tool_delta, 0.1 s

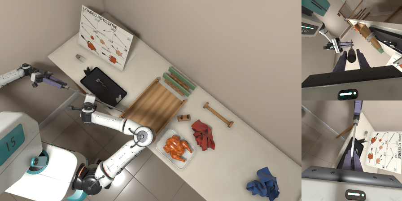R -289 1085 382, -24 74 62, 31 -55 77, 7. L -451 1094 455, 92 -4 -40, 27 79 55, 39. Base. Camera 1286, 8 94 32, 100 -9 0

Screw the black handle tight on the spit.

R500500499500500500493 L500500501500501461500 B500500500
